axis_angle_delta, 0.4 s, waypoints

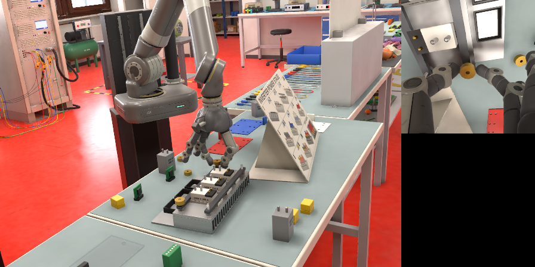R 529 59 81, 0 0 -100, -88 -48 0, 28, tips 0 -27 175, 30 102 174, 0 24 178, -30 101 175. Base. Camera 1642 -448 606, -87 36 -34, 41 91 -8

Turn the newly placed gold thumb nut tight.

position: 0.0 0.0 0.0; rotation: 0.00 0.00 1.00 51.7; gripper: 2.2; thumb: 0.0 0.2 0.0; index: 0.0 2.3 -1.7; middle: 0.0 -0.2 0.0; ring: 0.0 2.4 -1.8
base: 0.0 0.0 0.0
